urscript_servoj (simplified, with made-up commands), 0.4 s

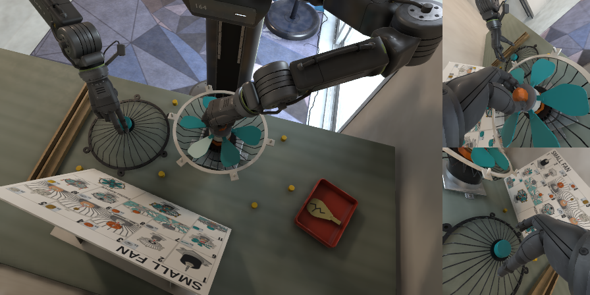R joints 112 64 -122 122 74 -41 30, 480 -193 101, 0 0 -100, 81 58 0, 81, tips 13 -11 103, 20 88 105, 6 90 105, -8 34 55, -18 33 50. L joints 109 47 -107 109 118 -50 -31, 465 84 160, 1 2 -100, -11 99 2, 23, tips 13 -23 104, 20 -59 105, 4 -58 105, -8 -35 48, -18 -34 43. Torso joints 646. Base. Camera 793 145 732, -42 -7 -90, -25 97 4
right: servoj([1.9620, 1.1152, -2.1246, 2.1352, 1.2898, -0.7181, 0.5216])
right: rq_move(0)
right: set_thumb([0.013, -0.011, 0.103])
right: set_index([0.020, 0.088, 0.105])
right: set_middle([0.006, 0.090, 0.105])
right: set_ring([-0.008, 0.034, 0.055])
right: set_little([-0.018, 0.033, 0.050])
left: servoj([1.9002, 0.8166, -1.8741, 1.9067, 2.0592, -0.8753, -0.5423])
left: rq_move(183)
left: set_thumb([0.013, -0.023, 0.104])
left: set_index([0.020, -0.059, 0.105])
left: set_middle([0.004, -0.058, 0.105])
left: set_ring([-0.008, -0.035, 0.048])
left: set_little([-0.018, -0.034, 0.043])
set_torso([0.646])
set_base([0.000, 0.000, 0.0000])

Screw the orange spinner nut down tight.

right: servoj([1.9629, 1.1174, -2.1247, 2.1399, 1.2862, -0.7194, 0.5250])
right: set_thumb([0.013, -0.010, 0.103])
right: set_index([0.020, 0.089, 0.104])
left: servoj([1.8189, 0.7927, -1.7871, 1.8196, 2.1841, -1.0051, -0.8212])
left: rq_move(175)
left: set_thumb([0.012, -0.022, 0.104])
left: set_index([0.020, -0.060, 0.105])
left: set_middle([0.004, -0.059, 0.105])
left: set_ring([-0.008, -0.034, 0.048])
left: set_little([-0.018, -0.033, 0.043])
set_base([0.000, 0.000, 0.0005])
